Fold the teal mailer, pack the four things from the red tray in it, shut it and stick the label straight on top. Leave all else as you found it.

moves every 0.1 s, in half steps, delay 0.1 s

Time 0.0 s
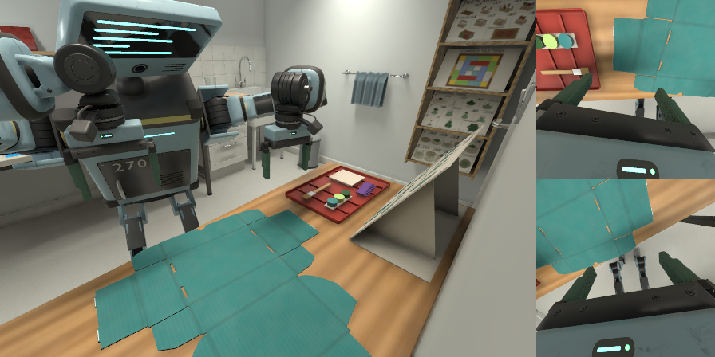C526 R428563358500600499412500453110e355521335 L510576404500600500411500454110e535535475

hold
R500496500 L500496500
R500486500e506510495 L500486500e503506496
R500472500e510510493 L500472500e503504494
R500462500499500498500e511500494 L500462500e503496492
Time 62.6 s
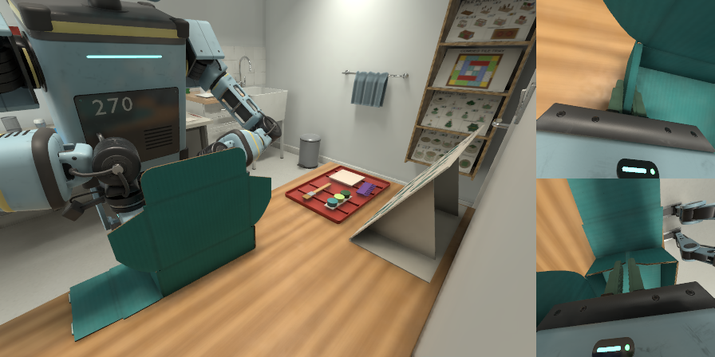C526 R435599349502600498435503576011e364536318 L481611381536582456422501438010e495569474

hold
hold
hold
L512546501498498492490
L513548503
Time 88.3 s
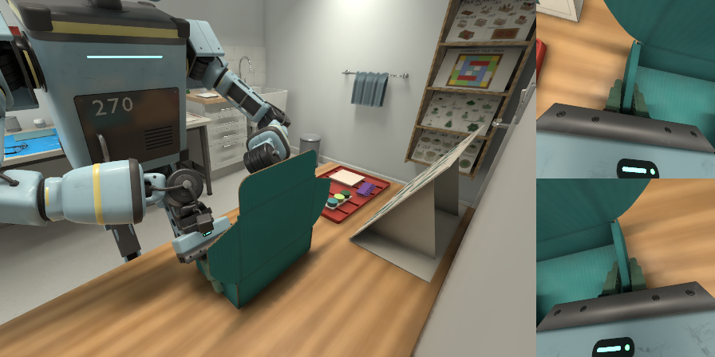C526 R477608338540582459429499429016e385548331 L514610379540582459428500430015e503561478

hold
L499502498500500500500
hold
L500502500
R489480513 L489478513
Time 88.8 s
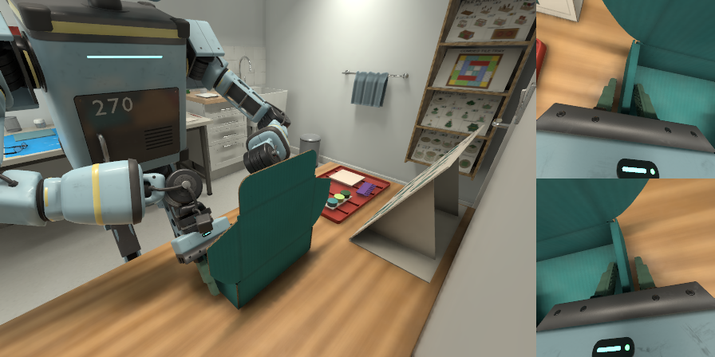C526 R477609338540582459429499429032e385548331 L514610379540582460428500430032e503561477

R469446532500502500500 L469438532
R452420543501502502500 L456410545
R443414543505500502500e476468472 L453406549
R431428522519498506500 L466432535
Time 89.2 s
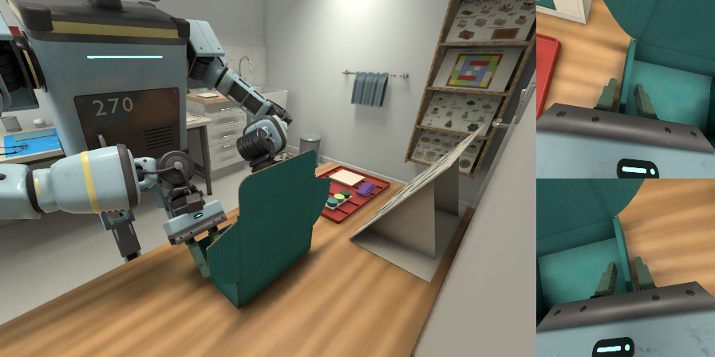C526 R470596345539583460429500430032e381544327 L507597386540582459428500431032e506557483

R411448498534496514503 L486468516
R395466484547494521500
R389474481551494521504
R387476486547494521500
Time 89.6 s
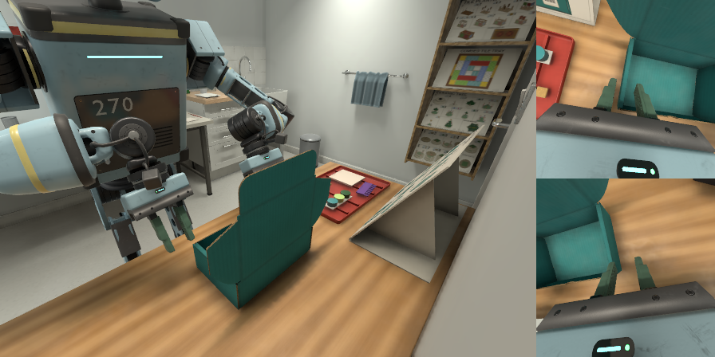C526 R453586345533592480430509429032e367539320 L504590389540582459428500431032e507556484

R384474497539494523506e403466482 L500500500
R386474514524496524500e422466488
R388476526508500525500e443472494
R388478540496500527500e460478496
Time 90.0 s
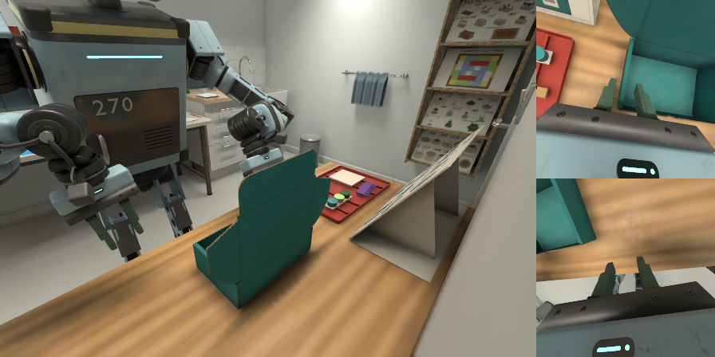C526 R426580345516598506430516430038e343531315 L504590389540582459428500430032e507556484

R391480547489500526500e474482498
R420484537490498519500
R464494517497500511500
hold
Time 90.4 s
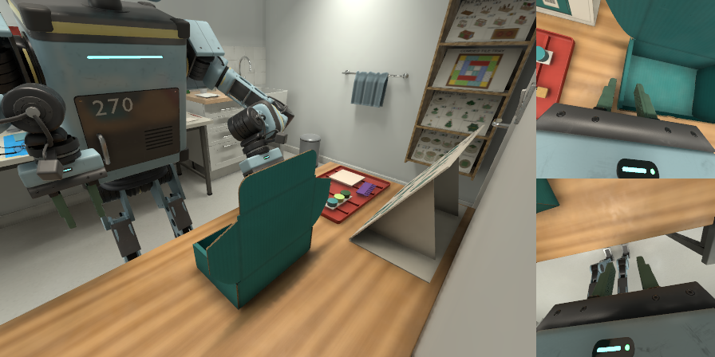C526 R407577353502600500430501429038e339529315 L504590389540582459428500430032e507556484

R500502500501500502500
hold
L521488523502500504500e515478524
R500500500 L553468558506500508503e527452560
